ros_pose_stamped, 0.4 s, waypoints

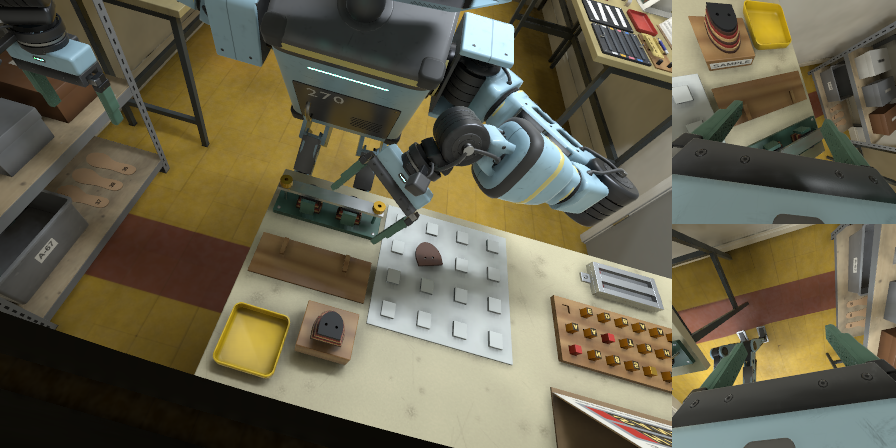R 401 -440 189, 0 0 -100, 0 -100 0, 110. L 438 90 166, 33 -54 -77, -51 -79 33, 110. Base. Camera 794 61 650, -55 0 -84, -23 96 15
right_pose: {position: {x: 0.4008, y: -0.4396, z: 0.1894}, orientation: {x: 1.000, y: -0.001, z: 0.000, w: 0.001}}
right_gripper: {position: 0.1100}
left_pose: {position: {x: 0.4376, y: 0.0904, z: 0.1664}, orientation: {x: 0.916, y: -0.216, z: 0.239, w: 0.238}}
left_gripper: {position: 0.1100}
base: {forward: 0.0000, left: 0.0000, turn_left: 0.000}

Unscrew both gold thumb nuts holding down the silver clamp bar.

right_pose: {position: {x: 0.4007, y: -0.4395, z: 0.1890}, orientation: {x: 1.000, y: -0.001, z: 0.000, w: 0.000}}
left_pose: {position: {x: 0.3778, y: 0.1102, z: 0.1421}, orientation: {x: 0.986, y: -0.093, z: 0.068, w: 0.121}}
